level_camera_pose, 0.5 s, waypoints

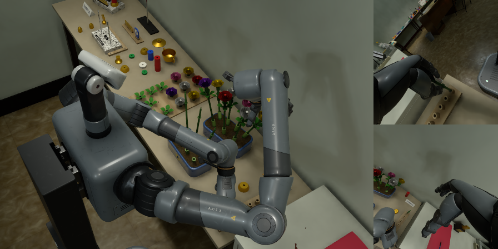R 242 967 877, 0 100 0, 83 0 56, 96, tips 17 -13 122, 29 106 124, 6 107 125, -18 107 121. L 140 1426 840, 0 100 -1, -7 1 100, 22, tips 17 -28 123, 25 -66 125, 6 -66 124, -13 -40 66. Base. Camera 2333, 1 76 65, 100 -1 0
R561742469500600500583500556096t500500500i500500500m500500500r500500500 L535856460500600499493501600022t500500500i500500500m500500500r500500500 B500500500

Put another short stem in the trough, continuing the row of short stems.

R560742469 L535856460500600499493501600012t500496500i500506500m500505500
